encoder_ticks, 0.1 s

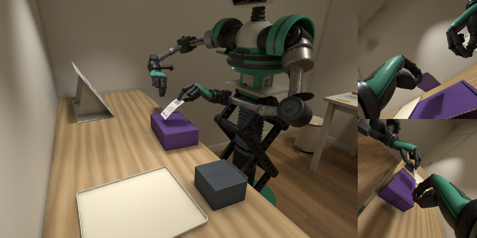R joints 64 69 -77 103 -41 46 91, 447 -152 159, 18 41 -89, 1 91 42, 0, tips 15 41 124, 23 50 125, 7 50 125, -10 42 60, -21 40 55. L joints 29 35 -82 121 -72 -77 93, 418 7 175, 90 -8 -43, -42 5 -90, 0, tips 15 -42 123, 23 -52 125, 7 -52 124, -10 -42 56, -22 -42 51. Torso joints 320. Base. Camera 830 833 475, -40 -83 -39, -90 44 1
2779,2833,1172,3221,1583,2570,3083,0,15,41,124,23,50,125,7,50,125,-10,42,60,-21,40,55,2380,2449,1109,3424,1228,1168,3103,0,15,-42,123,23,-52,125,7,-52,124,-10,-42,56,-22,-42,51,320,0,0,2048

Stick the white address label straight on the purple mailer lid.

2778,2833,1172,3221,1584,2569,3083,0,15,44,123,23,49,124,6,48,124,-10,41,60,-21,40,55,2373,2413,1101,3388,1213,1168,3107,0,17,-57,117,21,-43,121,5,-45,120,-11,-42,57,-21,-41,51,320,0,0,2048
